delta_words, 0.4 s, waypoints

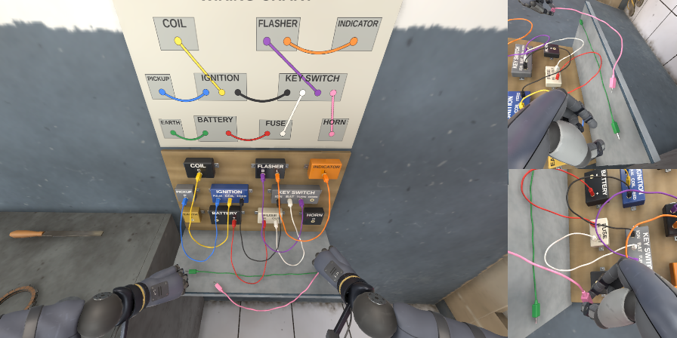R 221 602 305, 39 76 53, -69 -14 71, 0, tips 17 39 124, 15 60 127, 6 46 63, -11 43 56, -22 42 51. L -230 640 269, -19 80 57, -96 -3 -27, 9, tips 15 -30 124, 15 -64 125, 6 -44 74, -10 -40 66, -21 -39 60. Base. Head 0 39. Camera 742, 0 62 78, 100 0 0

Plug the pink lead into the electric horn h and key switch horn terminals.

R right 0 open 1t501516494i503481493m500500500r500500500l501500500 L right 114 down 52 away 24 tipaway 2 ccw 27 tipleft 1 close 1t500499500i500500500m500500500r500500500l500500500 B500500500
